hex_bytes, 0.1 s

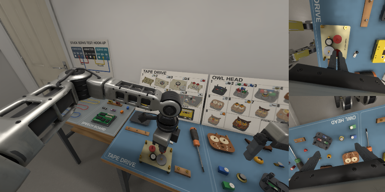R 374 300 148, 0 100 0, -95 0 31, 110. L 73 364 233, 0 100 0, 51 0 86, 6. Base. Camera 432, 0 49 87, 100 0 0

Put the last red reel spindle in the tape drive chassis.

80080080080080080000080280580D800800800FF2800800800
